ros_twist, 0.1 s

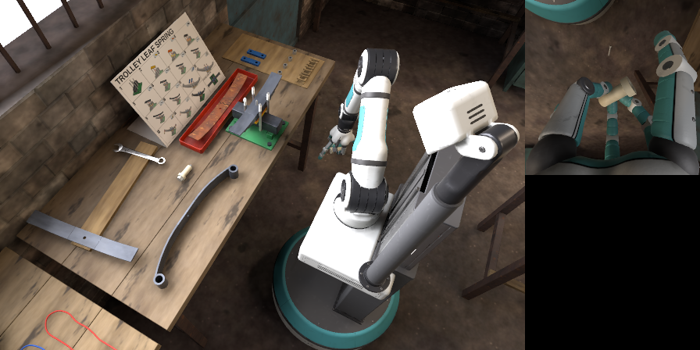R 228 -410 619, 1 0 -100, 61 -80 1, 17, tips 0 -15 146, 89 -29 145, 11 14 145, -11 14 146, -89 -29 145. Base. Camera 84 594 1923, 25 -47 -85, -89 -46 0

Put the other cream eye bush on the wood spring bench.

twist: {linear: {x: -0.027, y: 0.072, z: 0.257}, angular: {x: -0.02, y: 0.08, z: 0.47}}
gripper: {position: 0.002}
thumb: {thumb_x: 0.000, thumb_y: 0.000, thumb_z: 0.000}
index: {index_x: 0.000, index_y: 0.000, index_z: 0.000}
middle: {middle_x: 0.000, middle_y: 0.000, middle_z: 0.000}
ring: {ring_x: 0.000, ring_y: 0.000, ring_z: 0.000}
little: {little_x: 0.000, little_y: 0.000, little_z: 0.000}
cmd_vel: {linear: {x: 0.000, y: 0.000}, angular: {z: 0.00}}
